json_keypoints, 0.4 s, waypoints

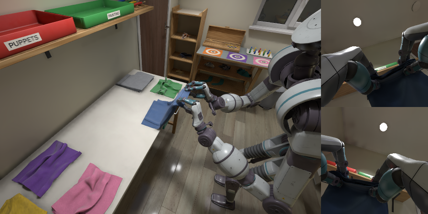R 570 -5 1097, 94 33 1, 0 -1 100, 0, tips 22 38 153, 29 58 153, 5 56 152. L 574 106 1090, 93 -36 0, 0 -1 -100, 0, tips 21 -38 154, 29 -59 154, 4 -58 153. Base. Camera 438 768 1649, 27 -68 -68, -92 -40 4
{"right": {"points": [456.5, -44.1, 1095.9, 569.9, -4.5, 1086.7, 569.8, -4.7, 1106.7], "thumb": [21.6, 37.8, 152.9], "index": [29.4, 57.7, 153.2], "middle": [4.5, 56.2, 152.3]}, "left": {"points": [462.1, 149.1, 1089.1, 574.2, 106.1, 1079.7, 574.2, 106.3, 1099.7], "thumb": [20.6, -38.1, 153.7], "index": [29.4, -58.8, 153.6], "middle": [3.9, -58.2, 153.4]}, "base": [0.0, 0.0, 0.000]}

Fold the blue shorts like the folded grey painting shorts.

{"right": {"points": [478.4, -45.6, 1104.3, 590.1, -5.8, 1083.5, 592.2, -6.2, 1103.4], "thumb": [25.6, 73.1, 138.7], "index": [28.1, 36.5, 142.6], "middle": [6.6, 48.3, 147.4]}, "left": {"points": [482.4, 149.8, 1098.7, 592.8, 106.8, 1077.3, 594.9, 106.9, 1097.2], "thumb": [25.9, -78.5, 137.0], "index": [27.5, -35.4, 141.6], "middle": [6.9, -48.6, 147.1]}, "base": [0.0, 0.1, 0.000]}
